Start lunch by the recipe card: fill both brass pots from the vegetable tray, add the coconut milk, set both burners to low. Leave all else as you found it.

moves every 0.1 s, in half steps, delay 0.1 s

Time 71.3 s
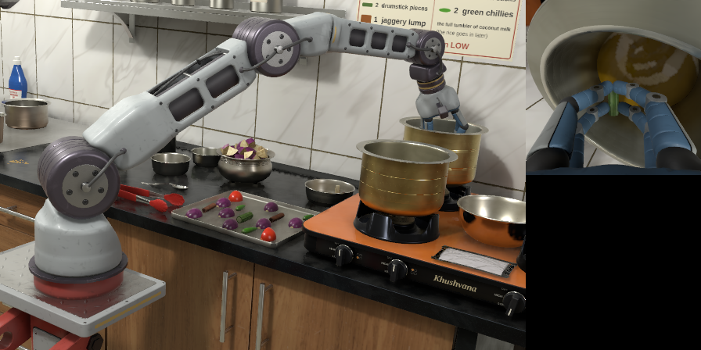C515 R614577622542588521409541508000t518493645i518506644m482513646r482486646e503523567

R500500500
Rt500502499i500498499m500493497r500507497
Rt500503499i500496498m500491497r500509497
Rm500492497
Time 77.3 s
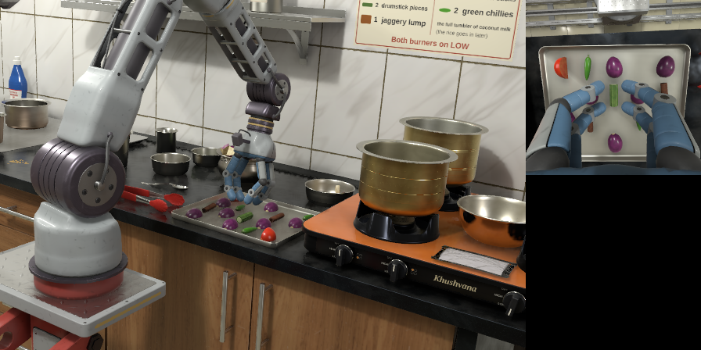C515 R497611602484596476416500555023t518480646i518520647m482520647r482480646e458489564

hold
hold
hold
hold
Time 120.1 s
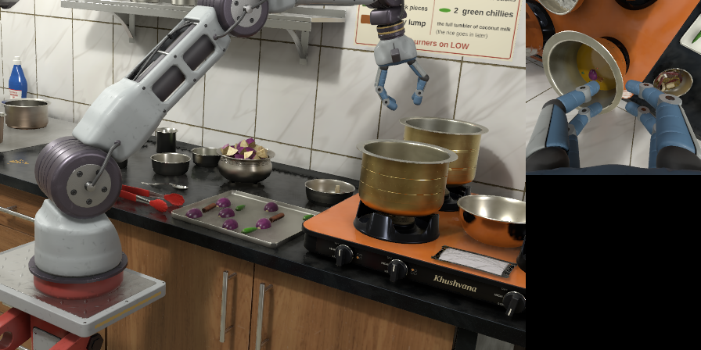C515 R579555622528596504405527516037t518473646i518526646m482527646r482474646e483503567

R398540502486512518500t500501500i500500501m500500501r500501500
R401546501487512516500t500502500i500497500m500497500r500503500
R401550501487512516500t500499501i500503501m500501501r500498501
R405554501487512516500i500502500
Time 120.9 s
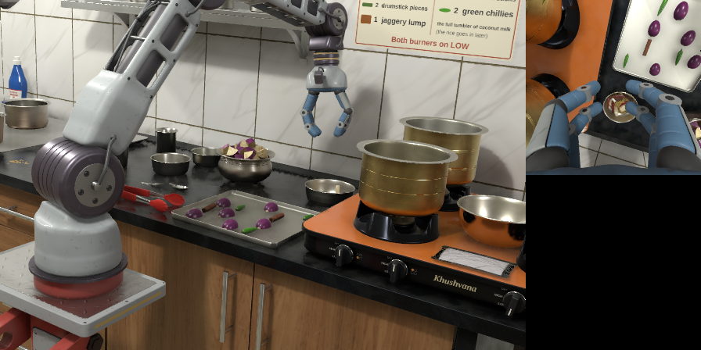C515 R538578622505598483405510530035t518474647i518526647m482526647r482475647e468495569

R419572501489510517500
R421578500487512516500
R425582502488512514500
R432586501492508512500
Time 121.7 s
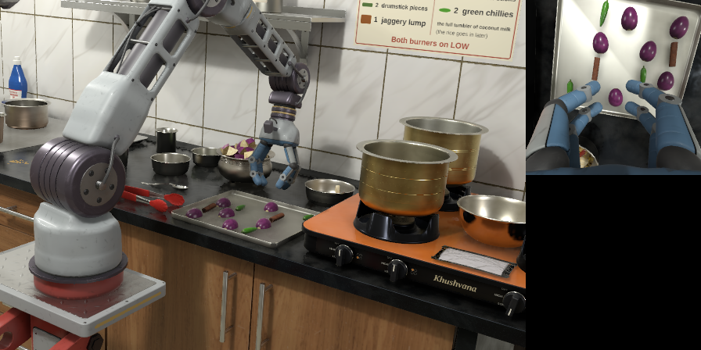C515 R512610623489596473408500539035t518474647i518526647m482526647r482475647e467499578

hold
hold
hold
hold
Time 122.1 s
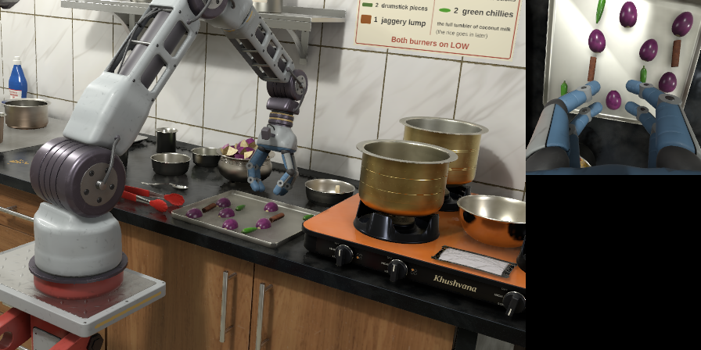C515 R511611622489596473408500539035t518474647i518526647m482526647r482475647e467499578

hold
R501514503500498500500
R503526504500496500500
R503536504
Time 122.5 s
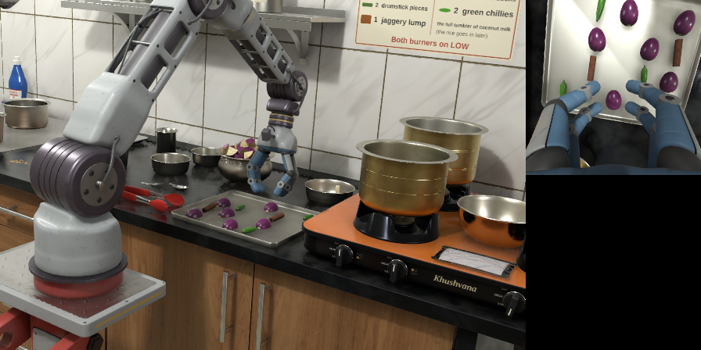C515 R511614623489596473407500538035t518474647i518526647m482526647r482475647e468501580

R502536501500498500500
R500534500
R500524500t500502500i500498500m500498500r500502500
R500514500t500505500i500495500m500495500r500505500
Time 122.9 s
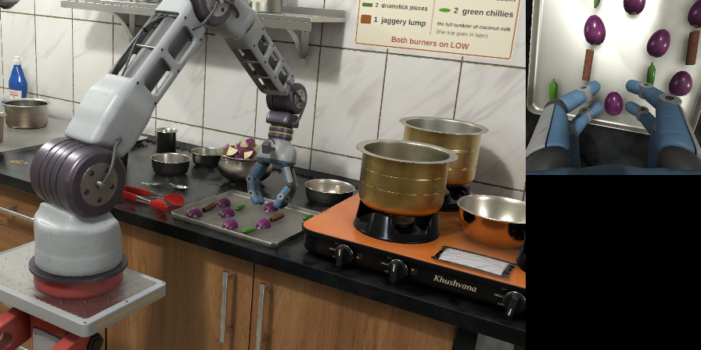C515 R512620623489596473407500537035t518475647i518526647m482526647r482475647e470503582

R500508500t500505500i500495500m500495500r500505500
R500506500t500505500i500495500m500495500r500505500
Rt500505500i500495500m500495500r500505500
Ri500495500m500495500r500505500
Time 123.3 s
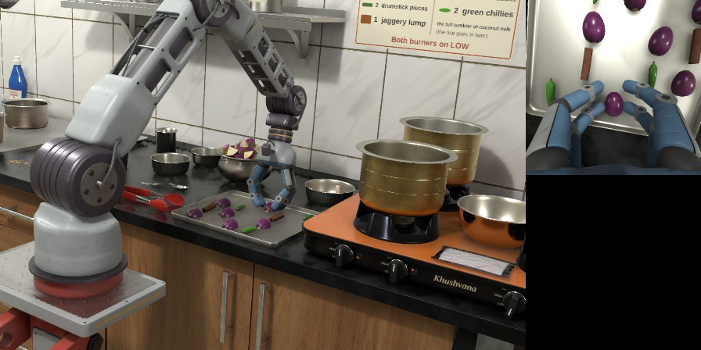C515 R512621623489596473407500537022t518481647i518520647m482522647r482479647e470503582

Rm500495500
R499506497t500502498i500496498m500495498r500505498
Rt500504498i500493497m500492497r500509497
Rt500504498m500492497
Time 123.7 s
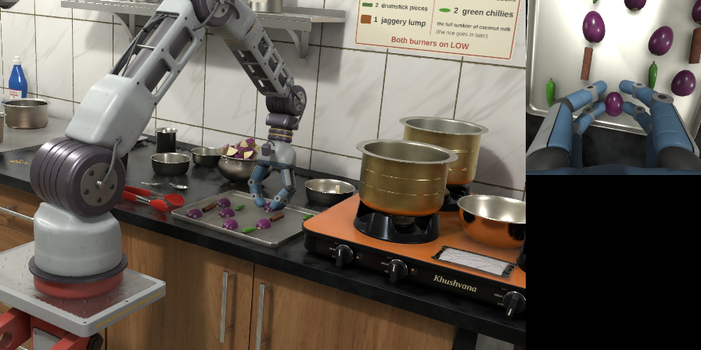C515 R512621623489596473407500537013t518485645i518514645m482520646r482481646e470503582

R499502497i500496499
R498494499t500501500
R498480499
R500462500
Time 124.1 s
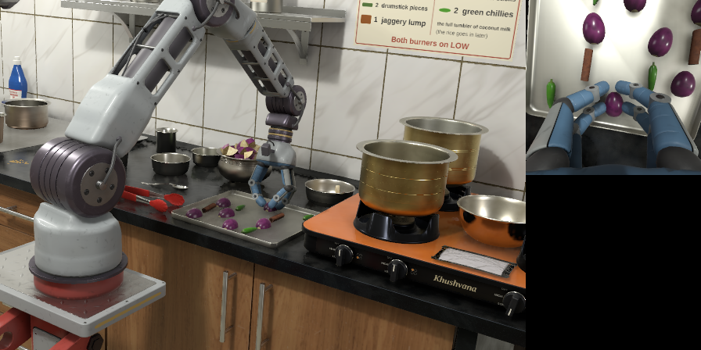C515 R511619623489596473407500537007t518487645i518510644m482520646r482481646e469503581

R502452501
R502458501
R500470500
R500482500
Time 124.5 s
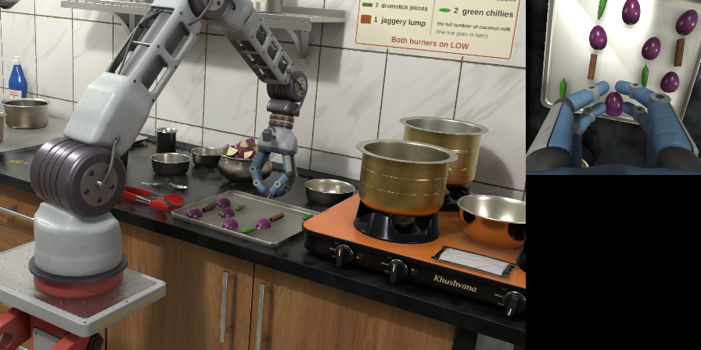C515 R512611623489596473407500537007t518487645i518510644m482520646r482481646e467500579

hold
hold
hold
hold
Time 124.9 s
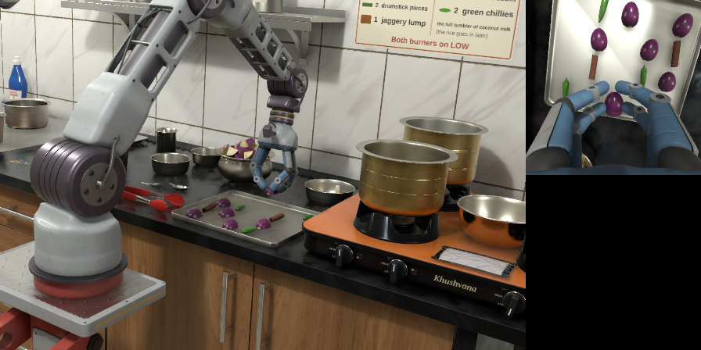C515 R512610623489596473407500537007t518487645i518510644m482520646r482481646e467499579

hold
hold
hold
hold
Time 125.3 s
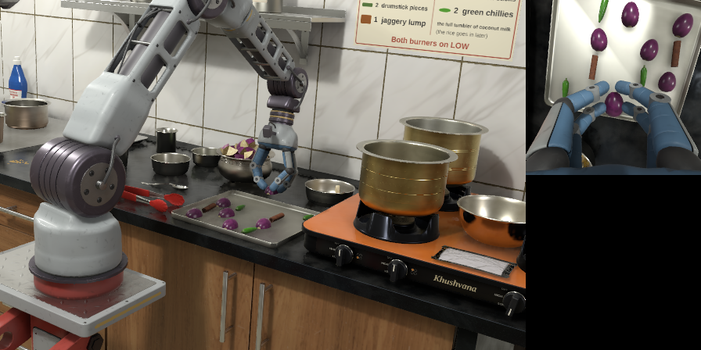C515 R512610623489596473407500537007t518487645i518510644m482520646r482481646e467499579

hold
hold
R512484499502498496500
R525464499505494494500
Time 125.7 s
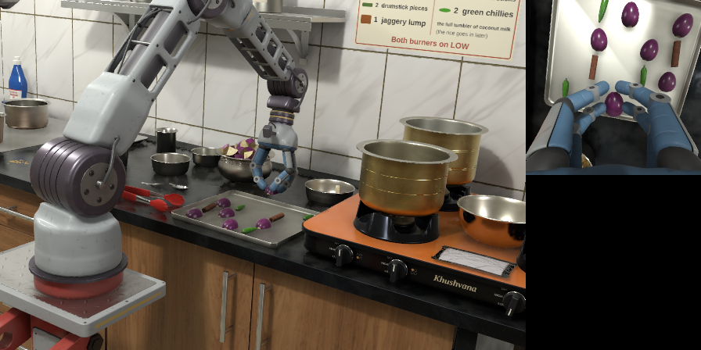C515 R513609623490596473407501536007t518487645i518510644m482520646r482481646e467499578

R543440499509492491500
R556428499511490488500
R566420498512490486500
R571420498513490484500
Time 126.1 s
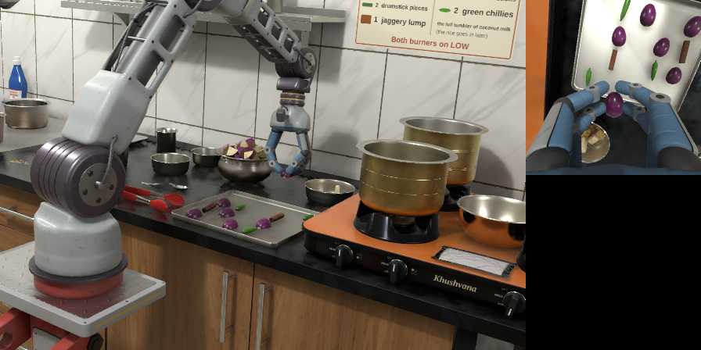C515 R524595623500598480405506530007t518487645i518510644m482520646r482481646e465495572

R574422500513488484500
R574424500513488484500
R577428499513490484500
R580430498513490484500
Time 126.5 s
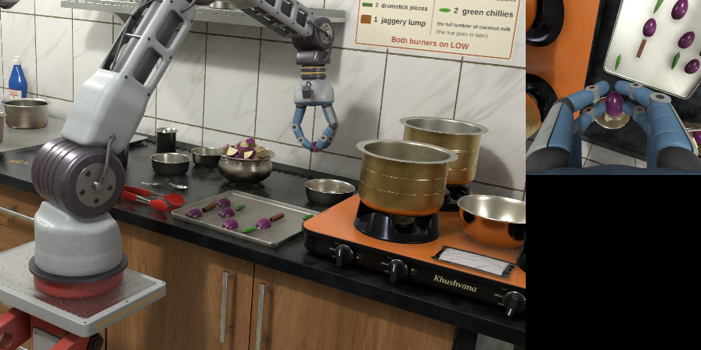C515 R540578623512599490404514524007t518487645i518510644m482520646r482481646e466493567

R581432499513488484500
R582436497513488484500
R586440499513490484500
R588444500513490484500
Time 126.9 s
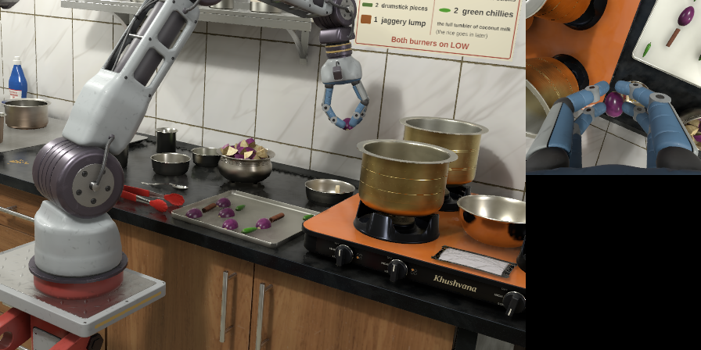C515 R558565623523597500404523517007t518487645i518510644m482520646r482481646e470494564

R593450498513490484500
R596456497513490484500
R599468499513488484500
R602478498513488484500
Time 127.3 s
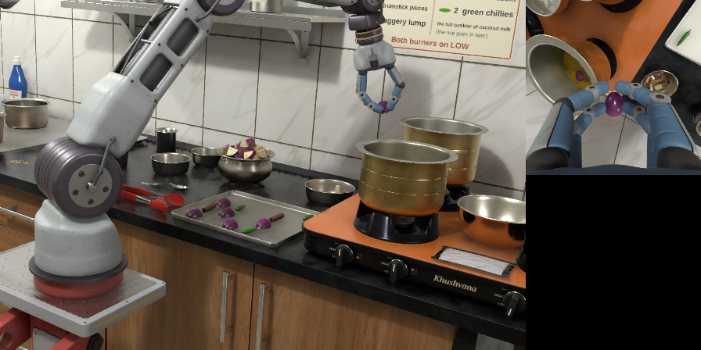C515 R579555622533594511406532512007t518487645i518510644m482520646r482481646e479499563

R605498497513490484500
R602518498513490484500
R594540501508494488500
R585558500
